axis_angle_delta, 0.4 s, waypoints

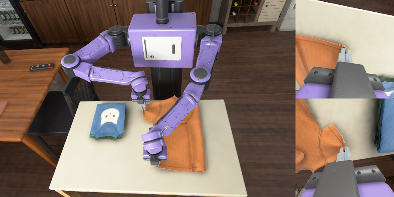R 334 -93 39, 0 0 -100, 5 -100 0, 4. L 640 13 36, 0 0 -100, 5 -100 0, 3. Base. Camera 981 100 894, -63 -16 -76, -14 99 -9

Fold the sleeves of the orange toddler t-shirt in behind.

right position: -0.1 1.9 2.6; rotation: -0.81 -0.58 -0.02 1.1; gripper: 0.6
left position: 0.0 0.7 0.6; rotation: -1.00 -0.04 0.00 3.4; gripper: 0.4
